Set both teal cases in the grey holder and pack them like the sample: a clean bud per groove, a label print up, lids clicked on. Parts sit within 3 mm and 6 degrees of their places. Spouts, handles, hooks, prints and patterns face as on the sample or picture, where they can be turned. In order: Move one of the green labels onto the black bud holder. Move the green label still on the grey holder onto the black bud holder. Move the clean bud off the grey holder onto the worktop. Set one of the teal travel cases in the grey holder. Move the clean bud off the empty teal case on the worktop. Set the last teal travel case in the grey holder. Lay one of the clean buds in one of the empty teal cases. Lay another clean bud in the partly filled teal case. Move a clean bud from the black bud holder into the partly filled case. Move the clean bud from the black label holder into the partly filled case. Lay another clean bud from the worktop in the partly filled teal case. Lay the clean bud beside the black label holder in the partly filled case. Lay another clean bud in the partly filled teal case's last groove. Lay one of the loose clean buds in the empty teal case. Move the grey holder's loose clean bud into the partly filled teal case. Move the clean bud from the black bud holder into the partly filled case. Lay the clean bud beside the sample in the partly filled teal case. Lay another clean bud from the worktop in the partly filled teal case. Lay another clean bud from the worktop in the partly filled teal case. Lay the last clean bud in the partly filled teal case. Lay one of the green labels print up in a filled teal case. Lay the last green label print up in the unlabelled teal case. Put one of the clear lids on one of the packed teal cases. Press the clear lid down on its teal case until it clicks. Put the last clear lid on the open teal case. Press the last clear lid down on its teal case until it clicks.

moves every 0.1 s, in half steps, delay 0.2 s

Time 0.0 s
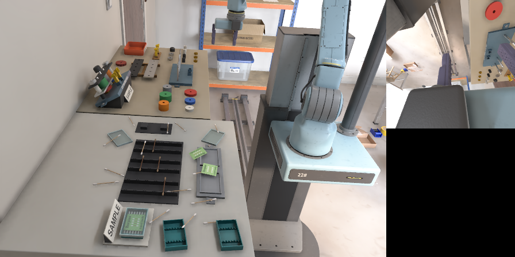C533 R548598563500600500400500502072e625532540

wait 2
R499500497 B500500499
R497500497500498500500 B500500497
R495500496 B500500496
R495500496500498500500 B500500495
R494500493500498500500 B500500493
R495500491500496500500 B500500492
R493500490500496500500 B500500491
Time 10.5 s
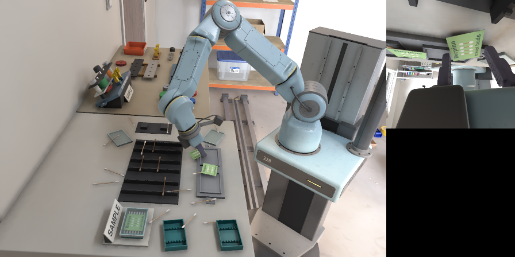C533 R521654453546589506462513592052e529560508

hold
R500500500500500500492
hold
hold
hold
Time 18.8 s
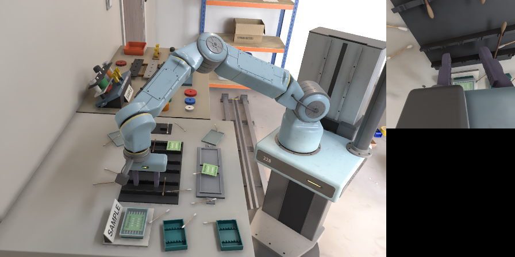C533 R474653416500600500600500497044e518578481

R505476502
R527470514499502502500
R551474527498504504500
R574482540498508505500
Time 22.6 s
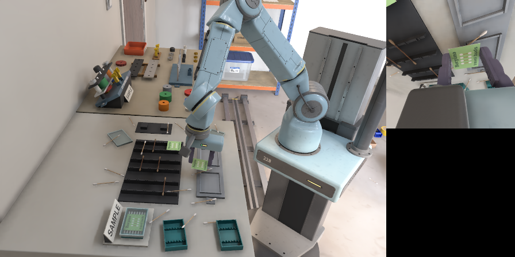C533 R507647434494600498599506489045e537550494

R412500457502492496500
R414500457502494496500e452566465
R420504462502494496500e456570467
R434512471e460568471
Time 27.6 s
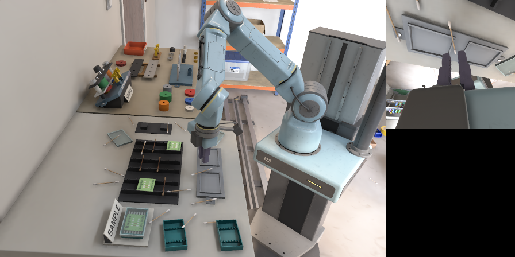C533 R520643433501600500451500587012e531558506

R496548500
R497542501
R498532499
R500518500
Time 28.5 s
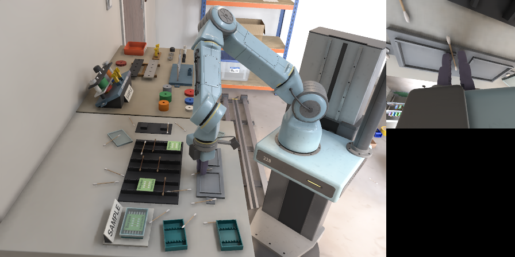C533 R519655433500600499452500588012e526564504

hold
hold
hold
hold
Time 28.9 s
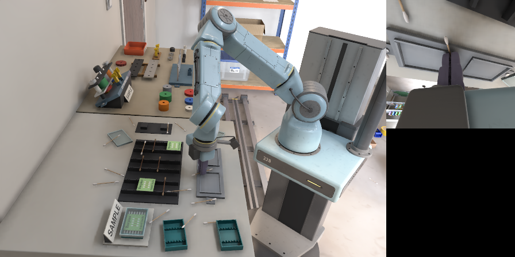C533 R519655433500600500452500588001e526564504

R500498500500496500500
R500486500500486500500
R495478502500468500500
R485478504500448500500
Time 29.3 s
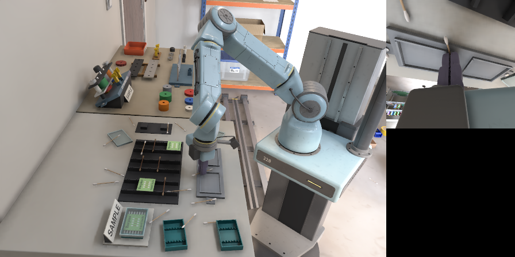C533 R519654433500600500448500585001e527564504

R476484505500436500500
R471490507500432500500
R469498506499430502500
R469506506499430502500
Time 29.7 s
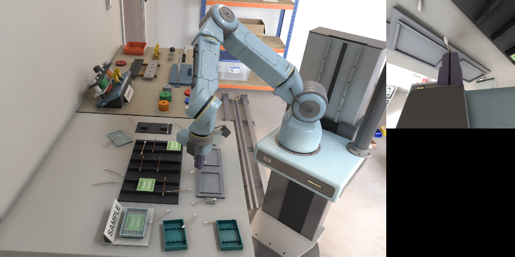C533 R515650434501600500416500554001e527564507

R473516506500436500500
R485526504500448500500
R493532501500464500500
R497528501500484500500
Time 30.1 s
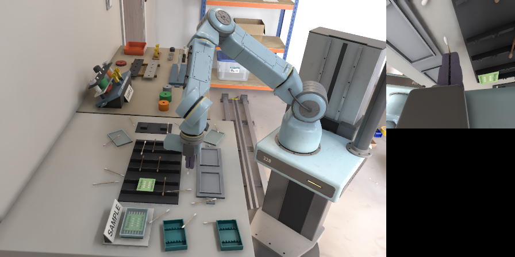C533 R510653435500600499400501510001e524568508

R500520500
hold
hold
hold
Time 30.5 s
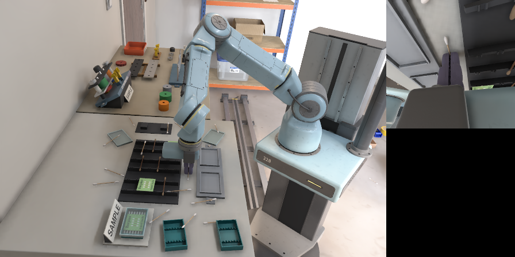C533 R509658435501600499400501503001e523570507

R500500500499500502510
hold
R500496500
R497492501
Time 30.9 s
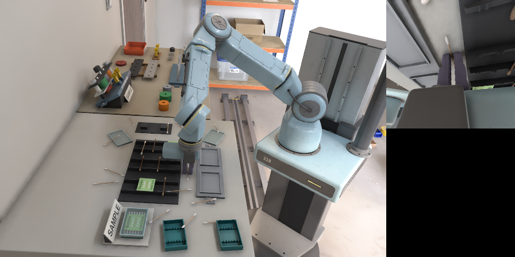C533 R510658435500600499400500503014e523570508

R496480498
R501466494502500501494e509486500
R503470493
R502484496500500500500
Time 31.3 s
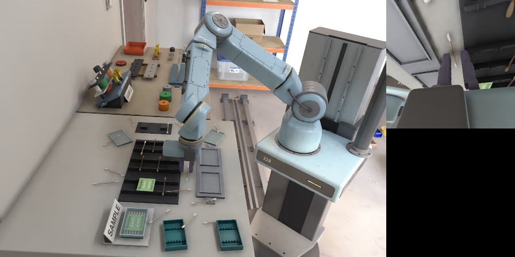C533 R510654435500600500400500502015e524568508

hold
R500500500
hold
hold
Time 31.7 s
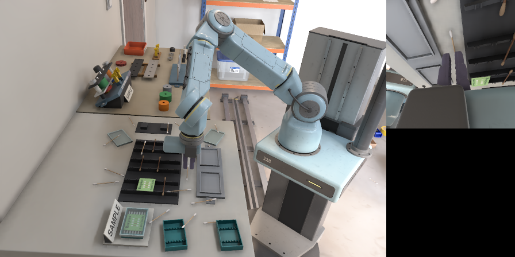C533 R510652434500600500400500502007e525568508

hold
R501488498500500500540
R505476494500500500540
R517478472500498500540
R532486448500496500540
R545494424500496500537
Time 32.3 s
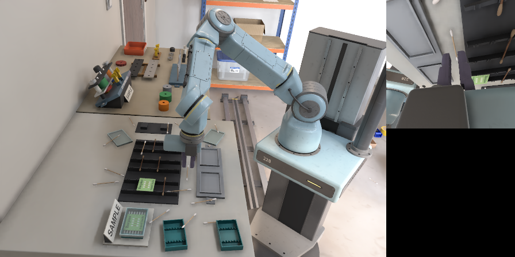C533 R511648433500600500400500502023e526566506

R553498414500494500500
R556500409500494500500
R556500409500494500500
R558500408500494500500
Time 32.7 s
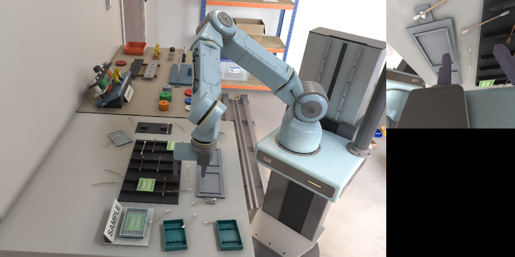C533 R521647416500600500400500498067e525566490

R557500407500494500500
R555500411500494500500
R552500418500496500500
R543500432500496500500
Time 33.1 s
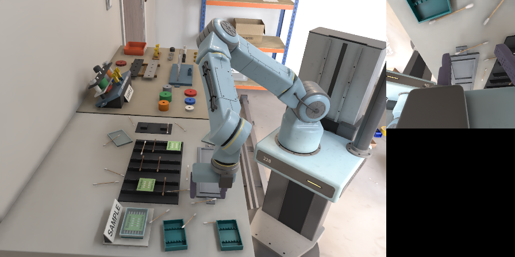C533 R533647396500600500400500494067e526568470

R534500443
R522504461498498499500
R513508480500498500500
R506506492500498500500
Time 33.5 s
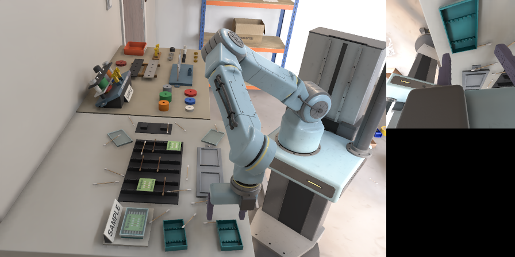C533 R542647382500600500400500491067e529570457

hold
hold
hold
R498514499
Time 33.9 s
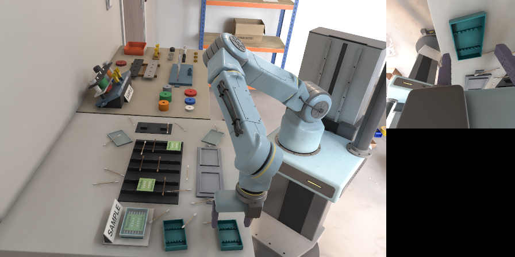C533 R543648380500600500400500490067e530571456

R498528499500498500500
R499532497
R499528497
R500522500
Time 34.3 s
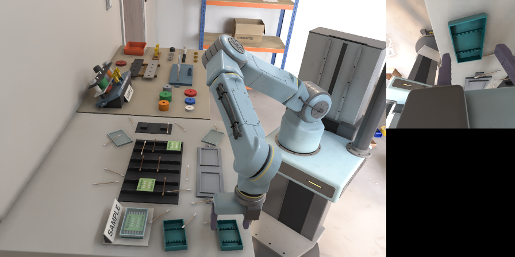C533 R542652380500600500401500489067e528574455

R500514500
hold
hold
hold
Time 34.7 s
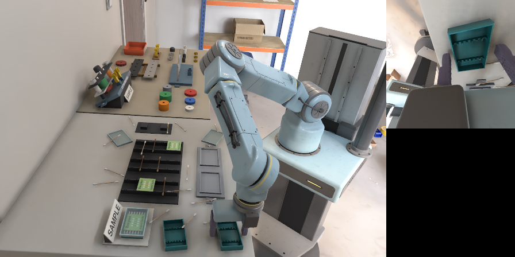C533 R542656379500600500401500489067e528576454

R500500500500500500482
hold
hold
hold
hold
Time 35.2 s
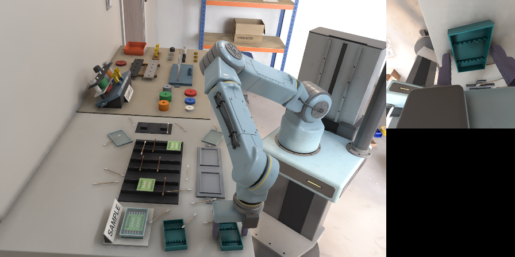C533 R542656379500600500401500489052e528576454

hold
R500494500500500500497
R500482500
R497470512500502500500
R492460534500504500500e496474540
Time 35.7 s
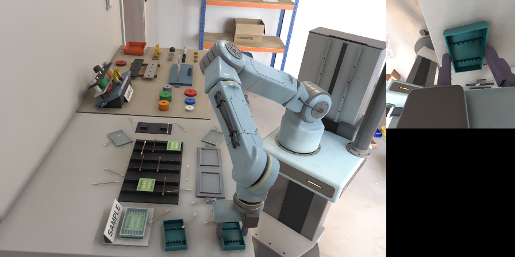C533 R542654379500600500401500489051e528575454

R485462559500506500500
R478476584500506500500
R477490597500506500500
R474496602500508500500
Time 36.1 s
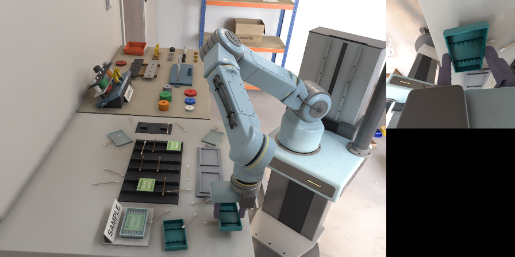C533 R539647391500600500400500493051e527568467

R473500600500508500500
R475502596500508500500
R478506584501506498500
R483512567501504498500
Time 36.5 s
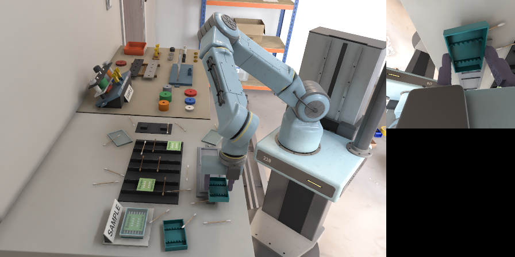C533 R534647413499600499400499499051e526563488

R488518543500504500500
R496522520
R498518504
R500508500
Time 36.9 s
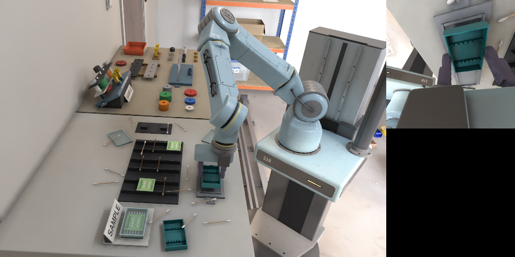C533 R532650424500600499400500502051e526564497

hold
R500500500
hold
R500502500
R500504500
R500508500502498501500
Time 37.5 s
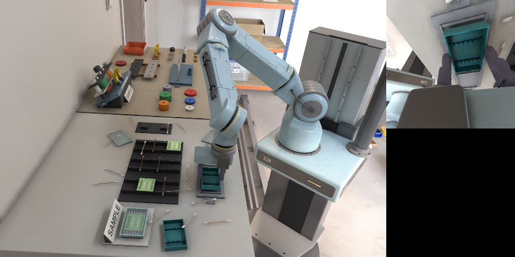C533 R531652424500600499400500502051e525564497

R500512500
R500512500500500500500
R500510500
hold
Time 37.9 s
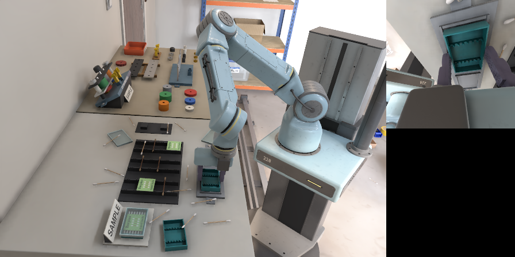C533 R531654424500600500400500501051e525565496

hold
R500500500
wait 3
R500500500500500500509
hold
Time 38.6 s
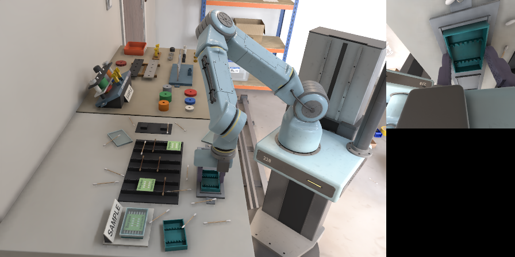C533 R531654424500600500400500501051e525565496

hold
hold
hold
R503496499
R501486498
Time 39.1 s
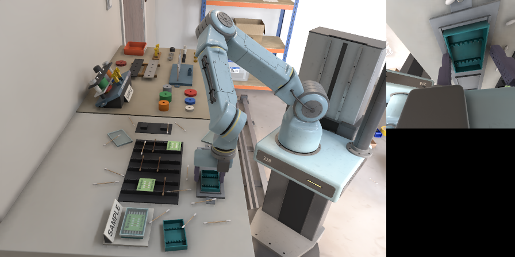C533 R531654424500600500400500501060e525565496

R498472495
R497470492
R498482495
hold
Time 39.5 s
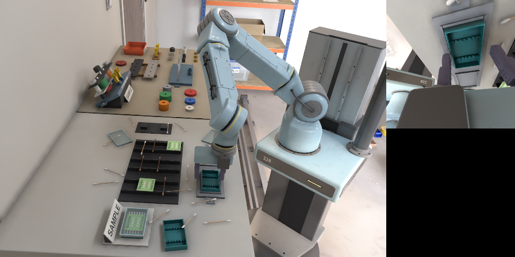C533 R531649423500600500400500501060e526563496

hold
hold
R500488500498502499460
R496476494498506499460
R484476471494514499460
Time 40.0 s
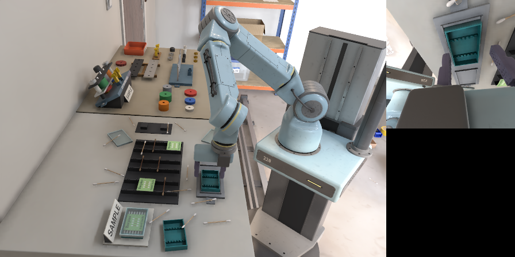C533 R531648422500600500400500501060e527562496

R470484445488522501460
R461492430486530502500
R457498420483532503500
R454500416483532503500
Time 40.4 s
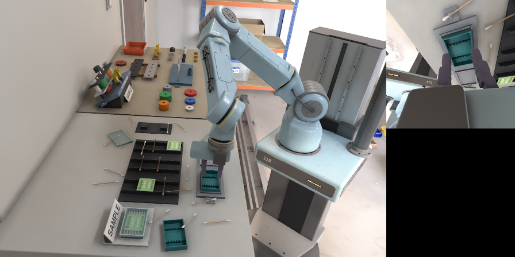C533 R526644414499600494401500514018e526563492

R454500421485532504500
R461498430487528505500
R466500443489522504500
R475500458491516505500
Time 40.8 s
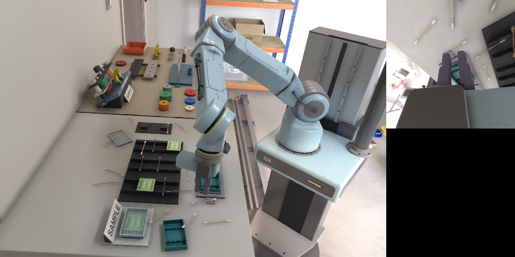C533 R517644397494598483407500538012e524568482

R485500474494512504500
R492498488
hold
R500500500
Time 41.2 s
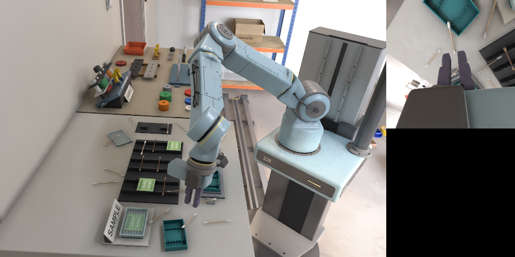C533 R512644389489597479412500548012e523570477

hold
R500504500
R500522500
R502542501
R502550501503500499500
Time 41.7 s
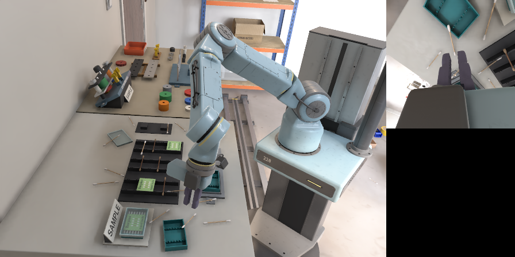C533 R512645389489597479412500548012e523571477

R500546500e486530492
R501534498500500500500
R500520500
R500508500
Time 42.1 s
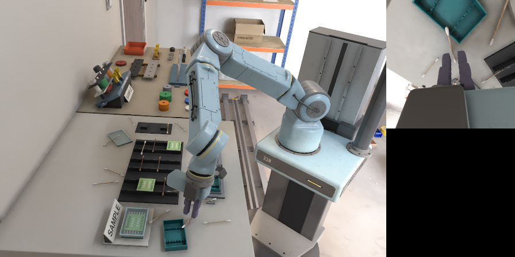C533 R512655389489597480412500548012e520576475

hold
hold
hold
R499500502500500500488
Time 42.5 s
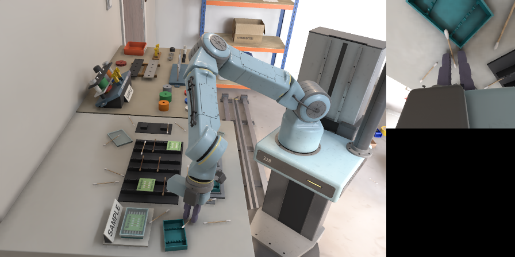C533 R512657389489597480412500548012e520577475

hold
R500500500
hold
hold
hold
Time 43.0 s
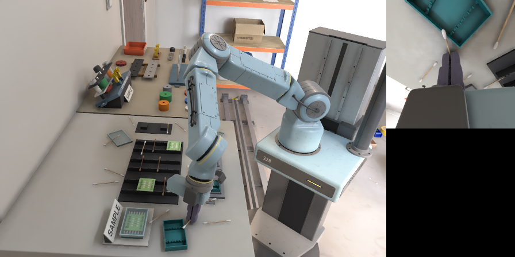C533 R512657389489597480412500548001e520577475

R500494500503496499500
R500484500505490498500
R499478506511478496500
R497480516518460493500
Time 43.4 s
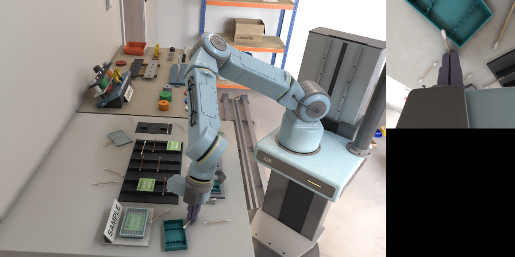C533 R512656389490598481411500546001e520576475

R496490520523448493500
R495512517524446495500
R497526512521458498500
R498528505512478499500
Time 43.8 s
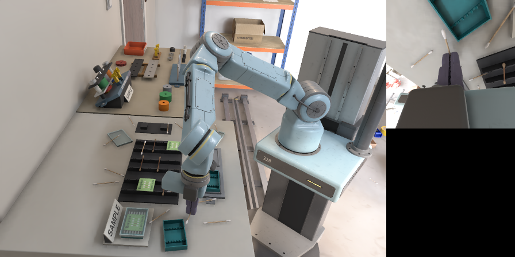C533 R511653392498600493401500517001e521576472

R499520502
R499510502
R500504500500500500500
hold
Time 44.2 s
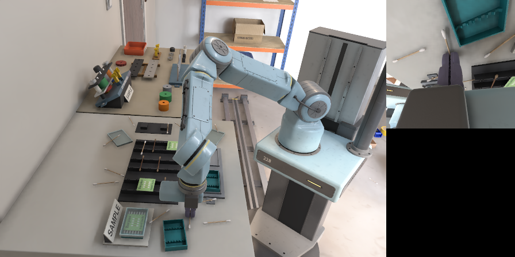C533 R511658393500600500400500502001e521578469

hold
R500500500500500500510
hold
R500498500500500500505
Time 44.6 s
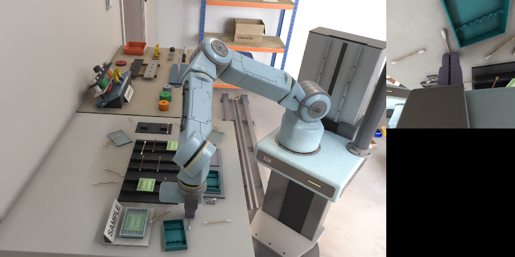C533 R511658393500600500400500502001e521579469

R500492500
R500482500
R500472496
R500470491
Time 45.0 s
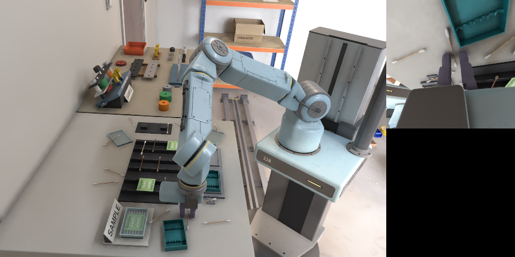C533 R511657393500600500400500502006e521577469

R501480494
R501494498
hold
hold
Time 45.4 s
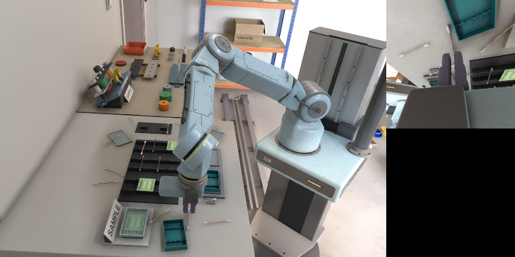C533 R511652392500600500400500502006e522575469

R500490500500498500540
R500482496500496500540
R498482475500490500540
R496490455500484500540
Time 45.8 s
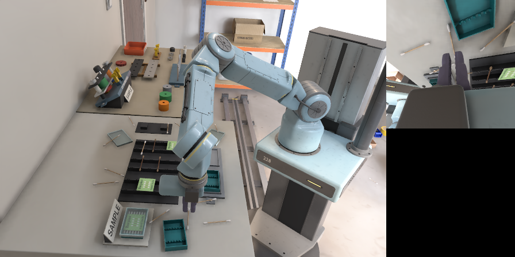C533 R511650392500600500400500500017e523574469

R497498448500482500537
R497500453500484500500
R497498463500488500500
R497500477500492500500
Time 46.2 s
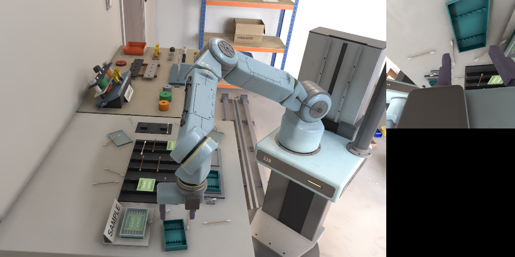C533 R510649382500600500401500488067e524577459

R498500490
R500500496
hold
hold
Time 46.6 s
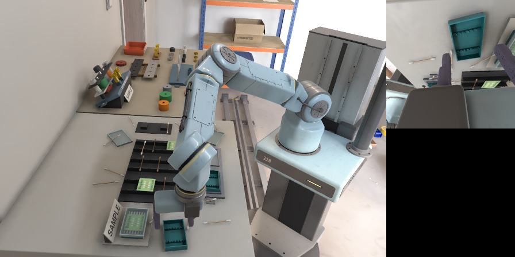C533 R509649378500600500401500484067e525579456

R500514500
R500528500
R500532500500498500500
R500526500
R500520500
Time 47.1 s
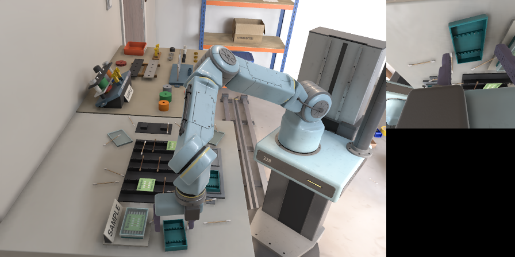C533 R509653378500600500401500484067e524581456

R498514499
hold
R500500500
hold
